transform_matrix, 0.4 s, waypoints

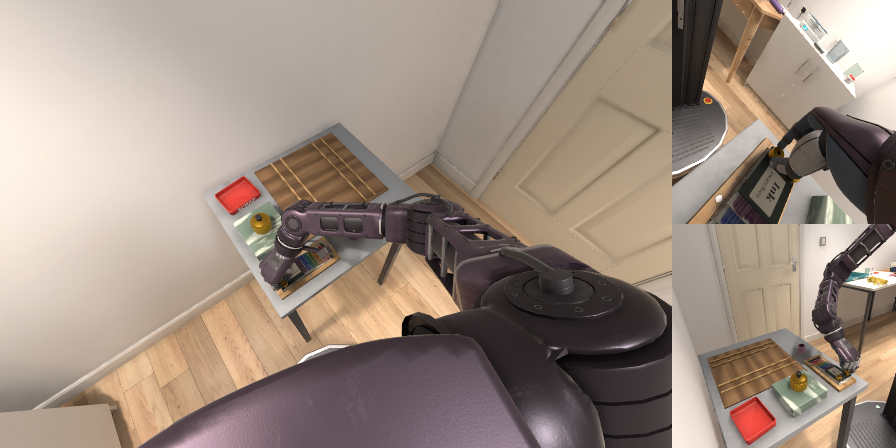R 364 14 828, 0 0 -100, -42 91 0, 5, tips 12 27 104, 14 52 105, 6 38 52, -8 36 47, -18 35 43. Base. Head -22 61. Camera 112 -26 1508, 46 -18 -87, -37 -93 0
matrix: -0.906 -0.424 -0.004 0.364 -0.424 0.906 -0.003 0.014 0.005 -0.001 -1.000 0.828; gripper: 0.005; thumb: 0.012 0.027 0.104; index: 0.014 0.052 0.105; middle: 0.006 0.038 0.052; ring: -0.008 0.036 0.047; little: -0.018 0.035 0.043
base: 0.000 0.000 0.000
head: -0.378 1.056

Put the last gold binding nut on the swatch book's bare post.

matrix: -1.000 0.028 0.000 0.363 0.028 1.000 -0.004 0.014 -0.001 -0.004 -1.000 0.827; gripper: 0.000; thumb: 0.014 0.034 0.102; index: 0.013 0.045 0.103; middle: 0.006 0.037 0.053; ring: -0.008 0.036 0.048; little: -0.018 0.035 0.044
